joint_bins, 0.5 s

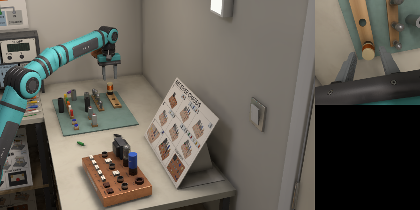R joints 29 30 57 0 93 -53, 840 -426 125, 0 0 -100, -42 91 0, 46. Base. Camera -1236 -869 948, 90 8 -42, 9 -100 0

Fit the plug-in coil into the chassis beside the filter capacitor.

127 130 128 128 126 129 107 128 128 128
